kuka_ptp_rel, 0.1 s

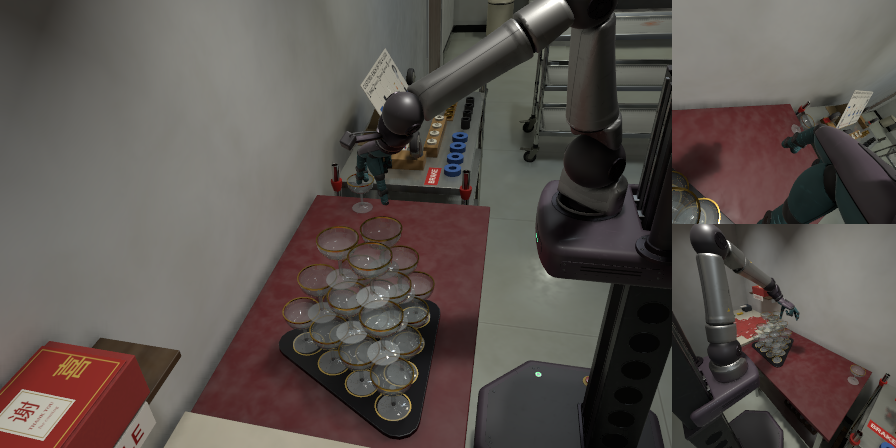R joints -46 16 -22 103 -36 57 94, 503 108 350, 0 1 -100, 64 -77 0, 92, tips 15 -5 125, 24 101 126, 6 102 125, -10 40 66, -21 39 59. Torso joints 710. Base. Camera 242 1113 960, 28 -78 -56, -96 -27 -9

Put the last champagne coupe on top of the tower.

PTP_REL {A1 2.38, A2 0.89, A3 -0.96, A4 0.38, A5 0.03, A6 -2.68, A7 -1.35}
GRIP(92.0)
SET_little({little_x -0.1, little_y 0.3, little_z 1.0})
